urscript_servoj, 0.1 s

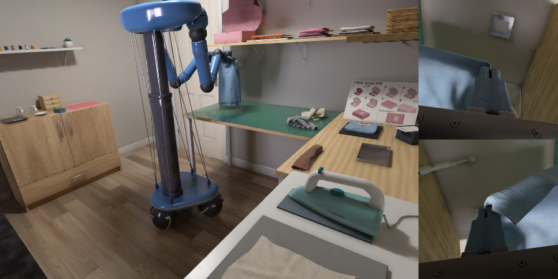R joints -17 9 129 -18 -66 -78, 613 -117 1248, 96 0 -28, -28 0 -96, 2. L joints -27 12 124 -29 -67 -70, 613 52 1247, 96 1 -27, 27 0 96, 2. Torso joints 787. Base. Camera -1194 -1401 1380, 70 62 -36, 65 -76 -6
servoj([-0.2989, 0.1557, 2.2544, -0.3107, -1.1476, -1.3571]) # right
rq_move(250) # right
servoj([-0.4767, 0.2094, 2.1725, -0.5065, -1.1690, -1.2158]) # left
rq_move(250) # left
set_torso([0.787])
set_base([0.000, 0.000, 0.0000])

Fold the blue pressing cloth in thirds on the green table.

servoj([-0.2211, 0.1493, 2.2014, -0.2424, -1.0423, -1.3941]) # right
rq_move(255) # right
servoj([-0.5101, 0.2403, 2.0699, -0.5707, -1.0891, -1.1475]) # left
rq_move(251) # left
set_base([0.000, 0.000, 0.0001])
